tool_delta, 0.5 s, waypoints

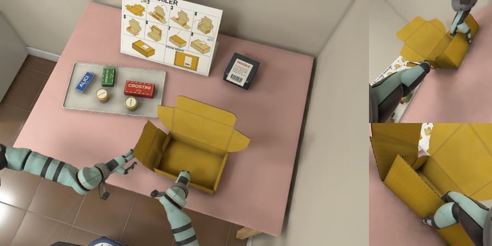R -8 1282 280, 2 100 5, 41 -6 91, 0, tips 12 33 104, 18 41 105, 3 43 104. L -226 1250 339, 22 95 21, -68 31 -66, 35, tips 47 -77 57, 20 -120 82, 4 -129 86. Base. Camera 2080, 0 93 38, 100 0 0

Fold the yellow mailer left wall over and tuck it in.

R499499507501500500500t506536479i498476486m501489494 L526483488500500500503t501500500i511494490m500500500 B500500500
